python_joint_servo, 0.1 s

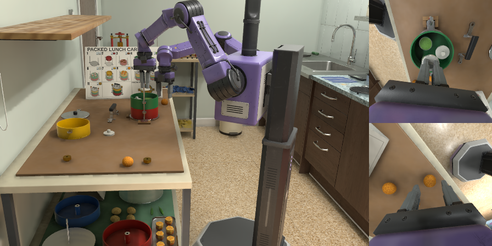R joints 113 39 65 98 78 93 116, 519 -161 64, 0 0 -100, -100 1 0, 54. L joints 151 -6 26 87 12 -76 -22, 509 52 160, 0 0 -100, 96 29 0, 13. Torso joints 656. Base. Camera -304 1433 536, 38 -86 -33, -91 -41 2
right.servo_j([1.964, 0.680, 1.139, 1.702, 1.370, 1.626, 2.022])
right.gripper.move(0.054)
left.servo_j([2.628, -0.099, 0.461, 1.523, 0.215, -1.322, -0.391])
left.gripper.move(0.013)
torso.move(0.656)
base.move(0.000, 0.000, 0.000)

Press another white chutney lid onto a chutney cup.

right.servo_j([1.963, 0.678, 1.139, 1.700, 1.370, 1.626, 2.021])
left.servo_j([2.588, -0.143, 0.483, 1.509, 0.203, -1.278, -0.398])
left.gripper.move(0.000)
